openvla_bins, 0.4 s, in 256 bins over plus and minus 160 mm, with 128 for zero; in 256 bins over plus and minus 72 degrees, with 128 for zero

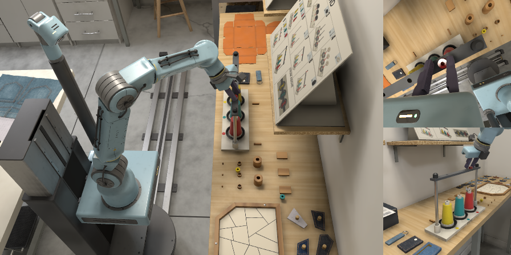R 151 -110 1281, 56 67 49, -40 73 -56, 26. Base. Camera 1169, -10 -63 -77

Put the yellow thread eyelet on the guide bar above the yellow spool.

117 129 114 130 125 124 100 128 128 128
